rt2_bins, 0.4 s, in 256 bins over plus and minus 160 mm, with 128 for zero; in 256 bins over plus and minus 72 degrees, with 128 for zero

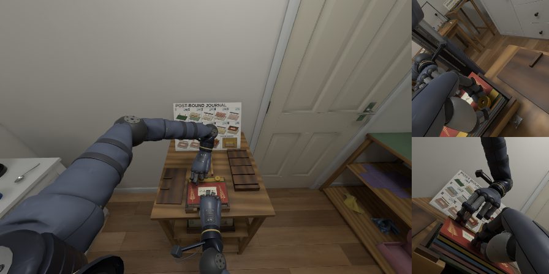R 398 121 77, 68 26 -69, 65 24 72, 0, tips 12 49 122, 22 49 125, 3 53 127, -13 46 121, -28 49 109. L 479 184 82, -8 0 -100, 100 -3 -8, 18, tips 19 -39 122, 23 -72 126, 6 -71 126, -10 -40 66, -21 -39 59. Base. Camera 132 27 632, 74 25 -63, 32 -95 0

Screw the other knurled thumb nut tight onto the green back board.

0 128 128 128 128 128 128 255 128 128 128 128 128 128 128 128 128 128 128 128 128 128 128 128 128 128 128 128 128 250 127 140 136 130 120 130 128 128 128 128 128 128 128 128 128 128 128 128
